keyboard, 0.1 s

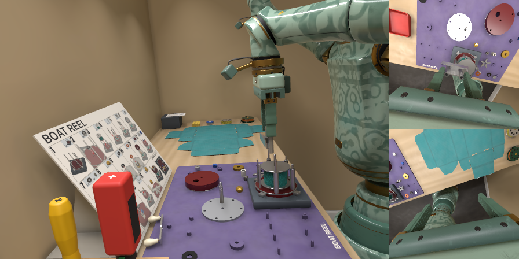R 276 -12 1112, 0 100 0, 19 0 98, 110. L 153 152 563, 0 100 -1, 9 1 100, 44. Base. Camera 358, -2 24 97, 100 10 0

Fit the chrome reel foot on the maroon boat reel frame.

L> a4 f9 w14 x9
